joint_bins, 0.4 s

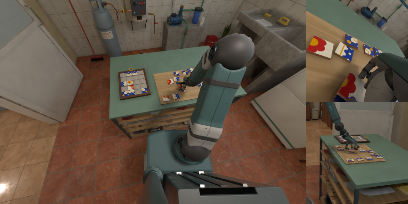R joints 13 30 125 -12 5, 554 -92 31, 2 5 -100, 96 -28 0, 29, tips 16 17 108, 16 77 109, 7 44 68. Torso joints 608. Base. Camera 7 172 723, 50 -1 -87, -2 -100 0

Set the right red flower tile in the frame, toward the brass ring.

128 123 128 133 128 38 129 130 127 129 125 127 128 128 127 128 128 128 128
